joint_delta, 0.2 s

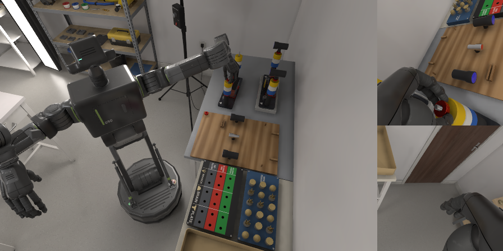R joints 98 64 -48 115 -95 109 -134, 380 -307 450, 0 0 -100, 100 0 0, 96, tips 15 -12 123, 21 106 124, 4 106 125, -13 107 122, -28 104 102. L joints 133 53 76 93 -91 -97 -142, 23 673 228, 0 0 -100, -99 -11 0, 17, tips 18 -31 124, 24 -63 125, 7 -63 125, -10 -41 56, -22 -41 52. Torso joints 380. Base. Camera 848 20 1126, -56 25 -79, 46 89 -5

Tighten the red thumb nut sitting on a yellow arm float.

R500499500500499500500500 L497491499525526520535487t500501500i500501500m500500499r501500500l501501501 B500500500
